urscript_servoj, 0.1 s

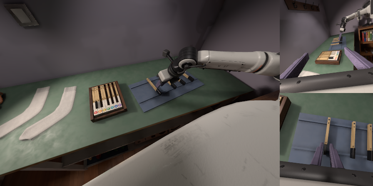R joints 78 79 -85 127 -116 70 53, 451 -333 90, 42 0 -91, 0 -100 0, 21. L joints 4 51 26 92 -50 92 -72, 420 336 261, 30 -95 -12, -95 -28 -13, 128. Torso joints 339. Base. Head -27 50. Camera 139 -35 503, 57 -29 -77, -45 -89 0
servoj([1.3621, 1.3801, -1.4864, 2.2186, -2.0218, 1.2192, 0.9180]) # right
rq_move(213) # right
servoj([0.0758, 0.8890, 0.4602, 1.5998, -0.8679, 1.6088, -1.2626]) # left
rq_move(0) # left
set_torso([0.339])
set_base([0.000, 0.000, 0.0000])
set_head([-0.4714, 0.8730])

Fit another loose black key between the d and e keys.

servoj([1.3263, 1.3698, -1.5050, 2.2091, -2.0661, 1.1865, 0.9370]) # right
set_base([0.000, 0.000, -0.0001])
set_head([-0.4697, 0.8726])
